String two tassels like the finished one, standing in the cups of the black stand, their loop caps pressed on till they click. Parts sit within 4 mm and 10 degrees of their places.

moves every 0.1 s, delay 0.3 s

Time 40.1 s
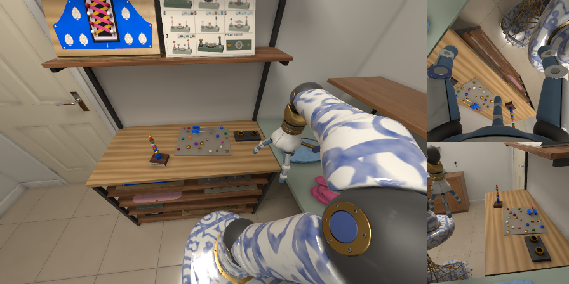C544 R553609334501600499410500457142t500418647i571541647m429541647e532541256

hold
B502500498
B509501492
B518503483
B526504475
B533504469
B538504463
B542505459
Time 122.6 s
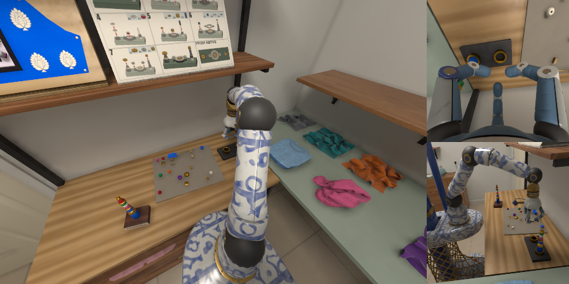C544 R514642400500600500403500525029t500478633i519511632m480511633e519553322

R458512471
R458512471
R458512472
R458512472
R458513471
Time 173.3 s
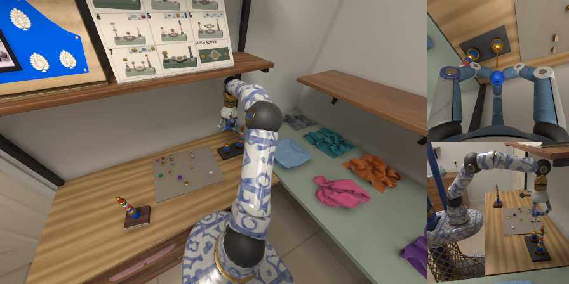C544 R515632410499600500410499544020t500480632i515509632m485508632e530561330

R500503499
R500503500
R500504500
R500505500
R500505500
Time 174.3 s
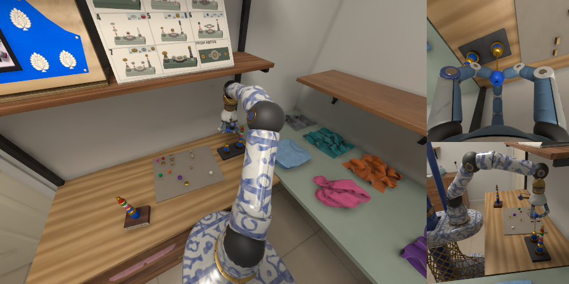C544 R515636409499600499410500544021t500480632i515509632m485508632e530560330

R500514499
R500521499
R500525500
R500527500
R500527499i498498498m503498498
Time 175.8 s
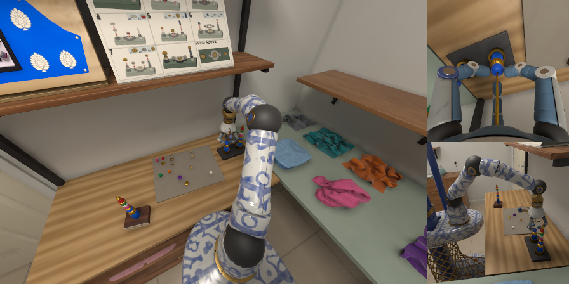C544 R515655408499600500410499544029t500476633i519510633m481510633e531565334

R490491493i501501500
R479491485m500501500
R469496476
R465503470e490485486
R465509466
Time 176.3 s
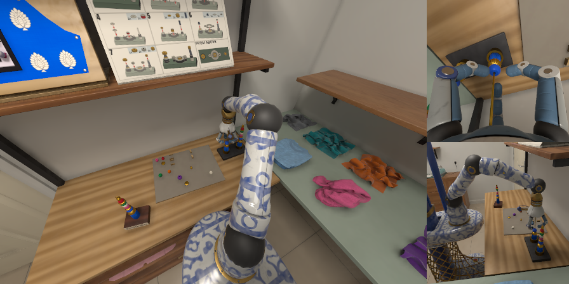C544 R510653405499600500410499544033t500475633i522512633m479512633e529561331

R466512465
R465513464
R466513464
R466513464
R466514464
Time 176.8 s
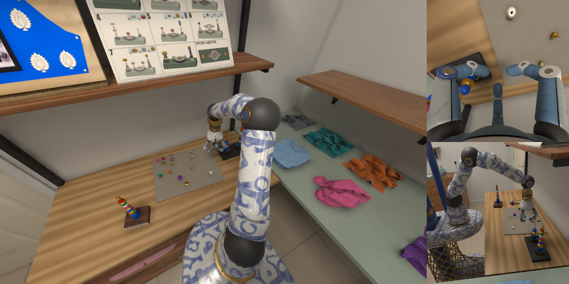C544 R491658387500600500410500544034t500475633i522512633m479513633e522554323

R466514464
R466513464
R466514464
R468516466
R471517470
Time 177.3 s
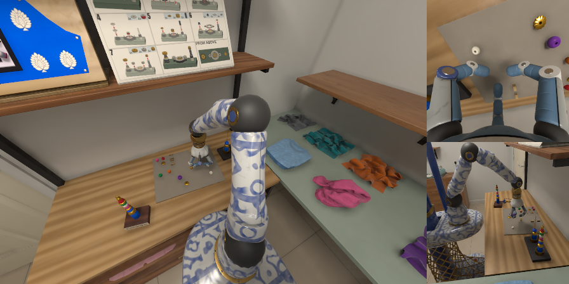C544 R472665366500600500410500544034t500475633i522512633m479513633e512550319

R478515478
R486511485
R493506492e498503504
hold
hold
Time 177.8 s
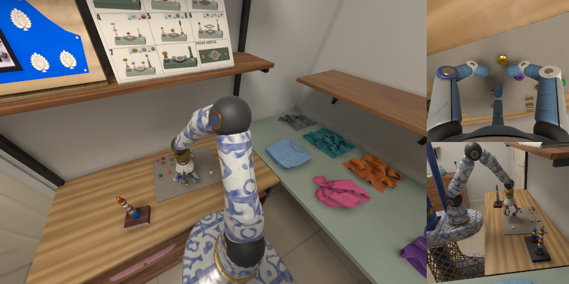C544 R458673353500600500410500544034t500475633i522512633m479513633e503552319

R501504500
R501510500
R500513501
R500514500t500503500i497499500m503498500
R500513500t500505500i495498500m505497500
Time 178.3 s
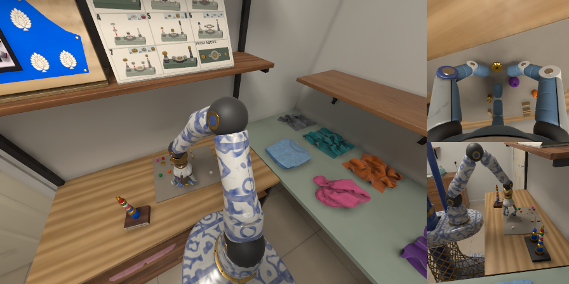C544 R457676351500600500410500544034t500475633i522512633m479513633e503553321

R500511500i495497500
R500506500t500504500i495497500m505497500
Rt500503500i495497500m505497500
Rt500503500i495497500
Rt500498500i498499500m500499500
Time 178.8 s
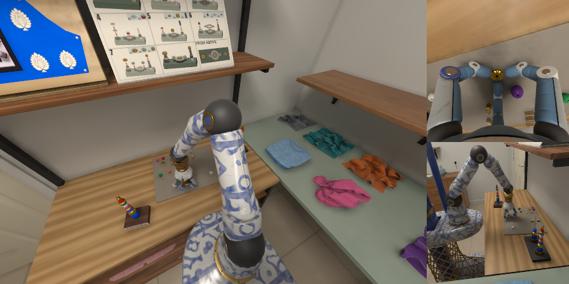C544 R457682352500600500410500544024t500480632i518510633m483510633e500556324

Rt500502498i495497496m506497496
Rt500507495i490494492m511494492
R501500500t500511493i486492489m515492489
R501494500i487493491m513492490
R501486501t500509495m512492492
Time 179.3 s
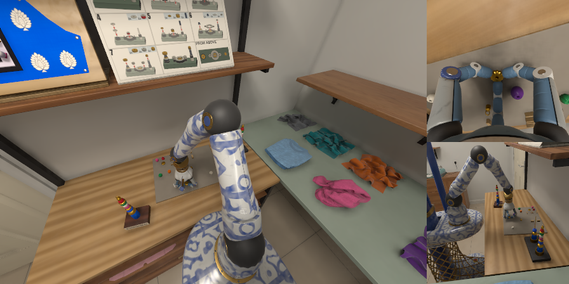C544 R457683351500600500410500544018t500482632i514508632m486508632e500556324

R504475504m511492492
R508467509t500509494
R517466518t500510493i490495493m510493493
R525468526
R528470530
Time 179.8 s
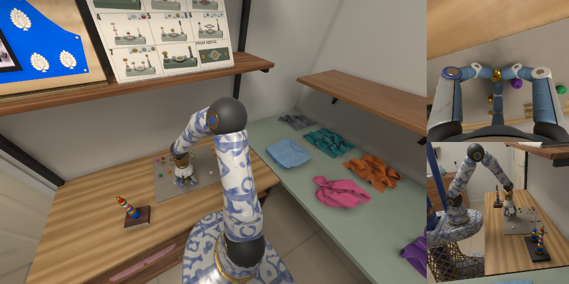C544 R459672353500600500410500544015t500482632i512507631m488507631e505551319

R529472531
R529472531
R530472531i490494493m509492493
R530472531
R530472531
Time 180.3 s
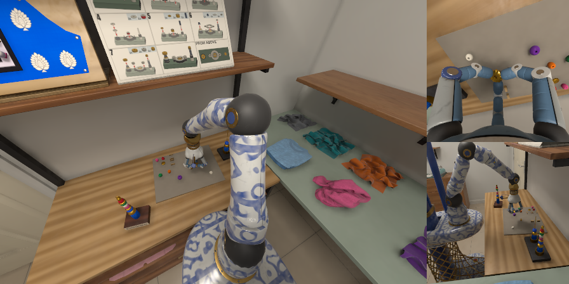C544 R476654371499600499410500544015t500482632i512507631m488507631e515548315

R529473531
R529473531
R530475532
R530479532
R530485532t500511492i491494494m508492494
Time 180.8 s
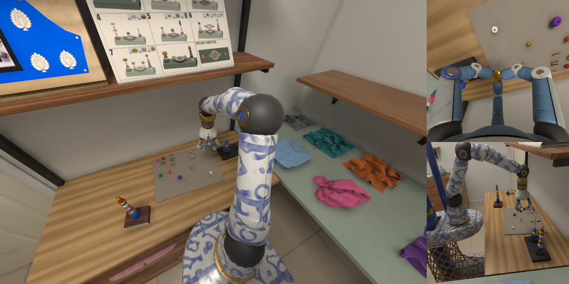C544 R493638388499600499410500544015t500482632i512507631m488507631e521549316

R530491532e512516520
R530496531e512518521
R528499529e509518520
R521500523e506515516
R514501516e504511511
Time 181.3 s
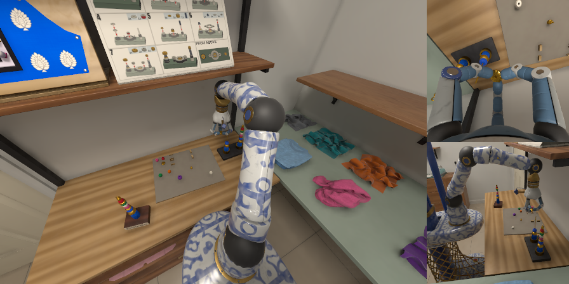C544 R508632404499600499410500544015t500482632i513507631m487507631e527557326

R507500507
R502500502
hold
hold
R499500499
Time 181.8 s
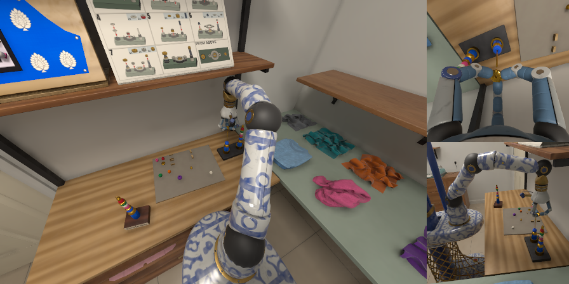C544 R515633411499600499410499544015t500482632i513507631m487507631e530562332

R500499497t500511491i492493494m508491495
R500499496
R500500495
R501501495
R501500495
R501501496
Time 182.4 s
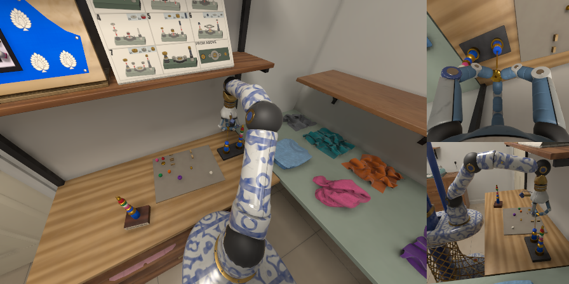C544 R515633410499600500410499544015t500481632i513506631m487507632e530561330

R500503498
R500504500
R500505500t500512490i492494495m507491494
R500505500
R499504500
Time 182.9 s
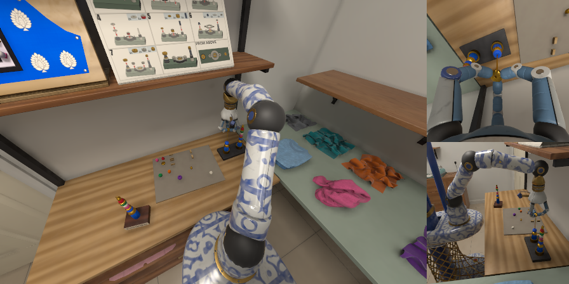C544 R515634408499600500410499544015t500481633i513506631m487507632e530560329

R499503501
hold
R500500500
hold
hold
